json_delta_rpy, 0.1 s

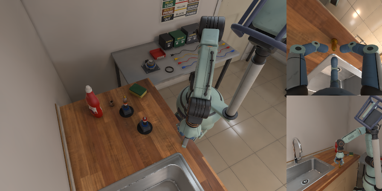R 292 189 54, 0 -1 -100, 4 100 -1, 31, tips 0 -24 133, 20 11 132, -20 12 133. Base. Camera 693 372 834, -40 -51 -76, -79 62 0

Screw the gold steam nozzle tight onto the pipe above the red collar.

{"arm": {"position": {"x": 0.3, "y": -0.4, "z": -8.5}}}
